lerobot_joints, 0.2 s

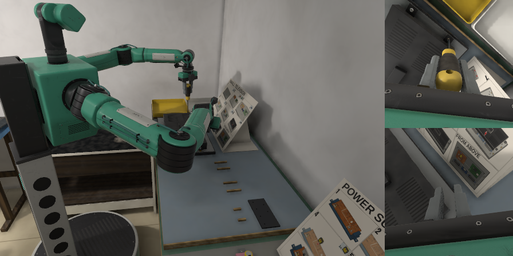R joints 63 79 -71 119 -109 40 14, 587 -348 138, 62 36 -70, 50 -87 0, 18. L joints 96 7 -94 55 -84 91 136, 738 20 198, 2 0 -100, 100 -3 2, 32. Torso joints 647. Base. Camera -192 -1115 684, 58 68 -45, 77 -64 3
{"right_j1.pos": 62.7, "right_j2.pos": 79.2, "right_j3.pos": -71.2, "right_j4.pos": 119.0, "right_j5.pos": -108.7, "right_j6.pos": 40.3, "right_j7.pos": 14.5, "right_grip.pos": 16, "left_j1.pos": 96.3, "left_j2.pos": 7.4, "left_j3.pos": -93.7, "left_j4.pos": 55.3, "left_j5.pos": -84.1, "left_j6.pos": 90.5, "left_j7.pos": 136.2, "left_grip.pos": 30, "t1.pos": 646.6, "forward.pos": 0.0, "left.pos": 0.0, "turn_left.pos": 0.0}

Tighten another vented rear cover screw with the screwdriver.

{"right_j1.pos": 62.7, "right_j2.pos": 79.1, "right_j3.pos": -71.2, "right_j4.pos": 118.9, "right_j5.pos": -108.6, "right_j6.pos": 40.4, "right_j7.pos": 14.4, "right_grip.pos": 16, "left_j1.pos": 95.8, "left_j2.pos": 7.4, "left_j3.pos": -93.1, "left_j4.pos": 55.0, "left_j5.pos": -84.6, "left_j6.pos": 90.5, "left_j7.pos": 114.5, "left_grip.pos": 0, "t1.pos": 646.4, "forward.pos": 0.0, "left.pos": 0.0, "turn_left.pos": 0.0}
